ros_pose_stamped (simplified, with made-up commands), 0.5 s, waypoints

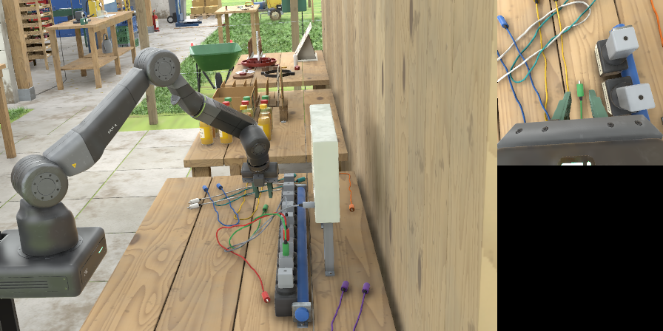R 601 433 65, 4 43 -90, 99 -10 0, 33. Base. Camera 742 -1509 794, -9 95 -31, 100 7 -7
pose: {position: {x: 0.6006, y: 0.4332, z: 0.0648}, orientation: {x: -0.723, y: -0.654, z: -0.166, w: 0.150}}
gripper: {position: 0.0326}
base: {forward: 0.0000, left: 0.0000, turn_left: 0.000}

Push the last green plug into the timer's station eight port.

pose: {position: {x: 0.6016, y: 0.4422, z: 0.0166}, orientation: {x: -0.722, y: -0.655, z: -0.165, w: 0.151}}
base: {forward: -0.0001, left: 0.0000, turn_left: 0.000}
